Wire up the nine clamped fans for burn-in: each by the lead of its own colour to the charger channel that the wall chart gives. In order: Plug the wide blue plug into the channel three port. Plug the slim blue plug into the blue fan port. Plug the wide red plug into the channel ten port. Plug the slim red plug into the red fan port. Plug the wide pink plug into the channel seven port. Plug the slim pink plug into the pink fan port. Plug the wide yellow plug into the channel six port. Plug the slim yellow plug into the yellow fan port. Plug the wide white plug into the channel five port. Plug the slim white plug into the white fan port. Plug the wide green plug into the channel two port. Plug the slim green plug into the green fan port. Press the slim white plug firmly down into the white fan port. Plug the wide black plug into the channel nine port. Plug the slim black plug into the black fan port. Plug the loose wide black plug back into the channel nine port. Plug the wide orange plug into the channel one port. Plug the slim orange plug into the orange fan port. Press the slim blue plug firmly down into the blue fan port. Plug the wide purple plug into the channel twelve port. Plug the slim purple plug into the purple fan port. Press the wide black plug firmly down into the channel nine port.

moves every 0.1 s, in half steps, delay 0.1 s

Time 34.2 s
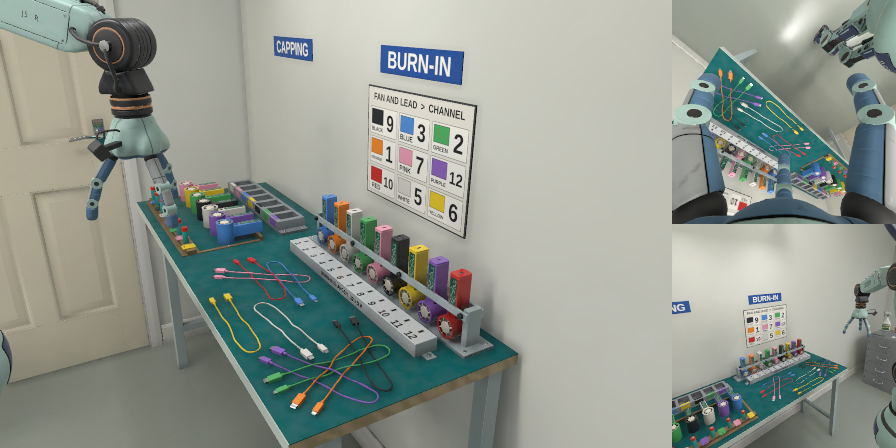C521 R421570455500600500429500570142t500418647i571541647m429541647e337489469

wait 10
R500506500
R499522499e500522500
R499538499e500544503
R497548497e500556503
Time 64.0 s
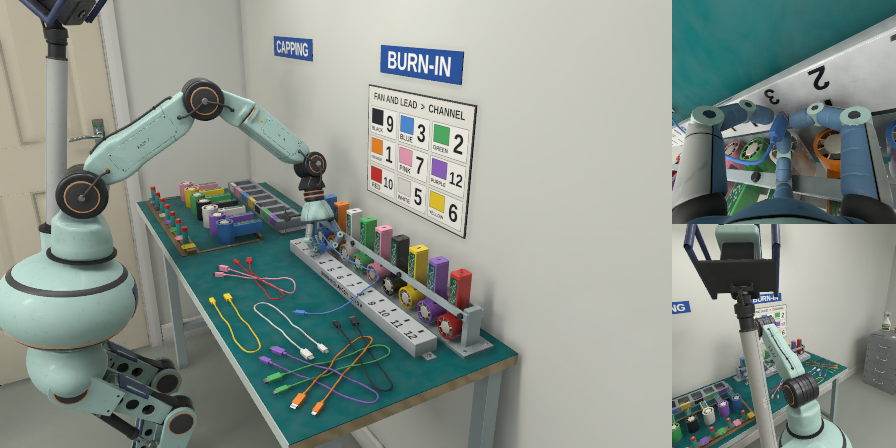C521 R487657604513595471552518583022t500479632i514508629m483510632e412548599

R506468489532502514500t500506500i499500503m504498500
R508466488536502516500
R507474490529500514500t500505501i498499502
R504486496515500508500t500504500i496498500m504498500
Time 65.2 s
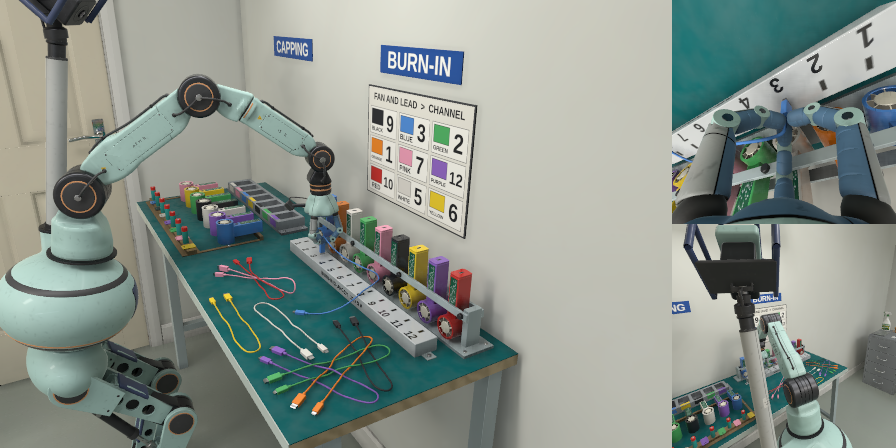C521 R487650604503600496551502586003t500494633i511506633m493505633e412545590

R499516501t500503497i494497496m505496496
R501516499t500503498m505496496
R500516497t500505498i492497496m506497496
R500516497t500505498i492496496m506496496
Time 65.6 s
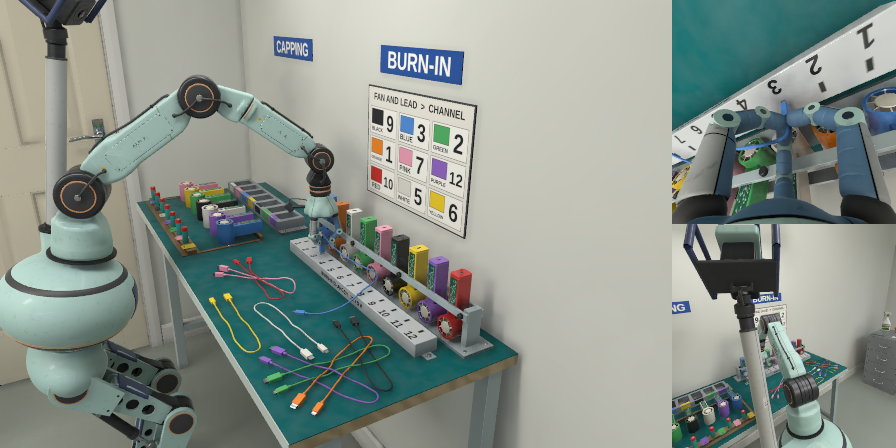C521 R487652604503600496551502586001t500494631i511506632m494504632e412545591

Ri491496496m507495495
Rt500506497i491495495
Ri490495495m508495494
Rt500507496i489494494m509494493
R500516497499500501500
R502518496i488494493m510493492
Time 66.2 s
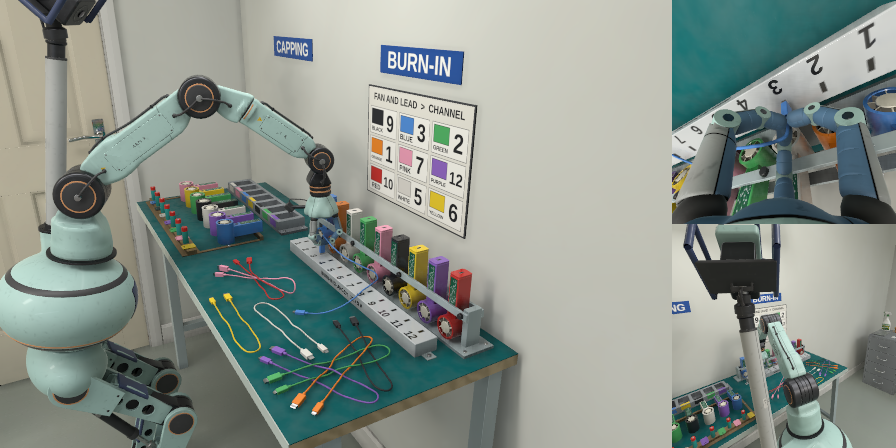C521 R487652604503600496551502586001t500495631i511506632m494504632e412546591

Rt500508495i487493492m511493491
hold
Rt500509494i486493491m512492490
hold
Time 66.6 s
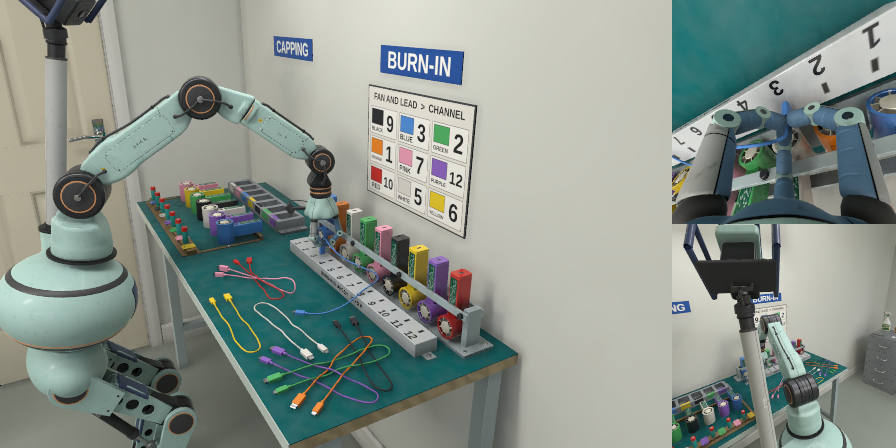C521 R488653603503600496551502586001t500495632i511506632m494504632e413546591

Ri485492490m513492489
R501508499t500504496i490495494m508495493
R501504499t500494500i499500498m497501498
R501500499t500486502i505504500m490506500
R499496499t500486503i506505502m488507502
R500494500t500490502i507505502
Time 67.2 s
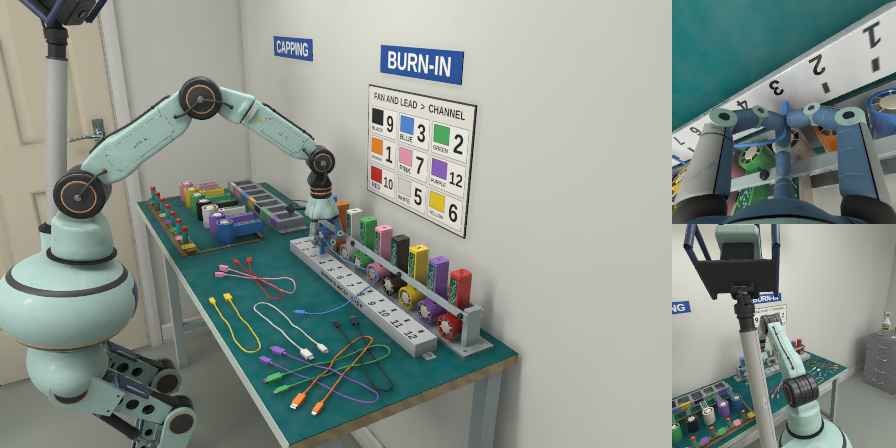C521 R488653603502600496551503586007t500489631i512506631m491505631e413546591

R500490500t500497500i503502501m496502501
R496474504i501500500
R487456507
R466436501500496500500
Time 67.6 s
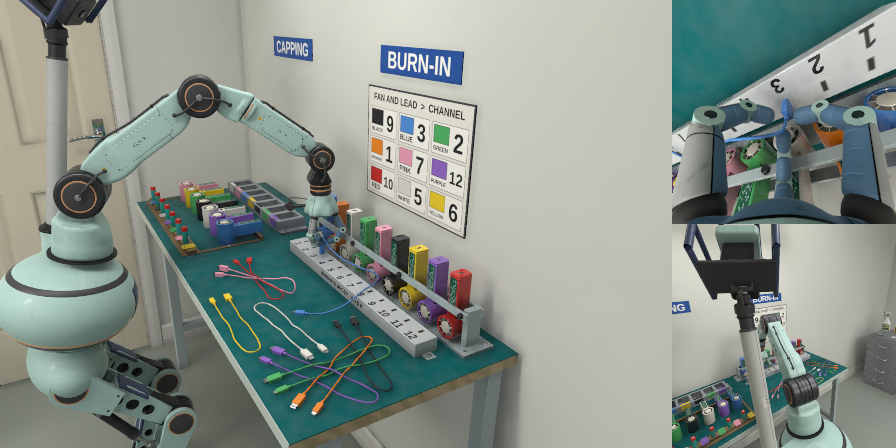C521 R487650603502600495551503586025t500480633i518510633m483510633e412544591

R447428486501490501500
R435430453501480501500
R437446419500470503500
R463472392500464503500
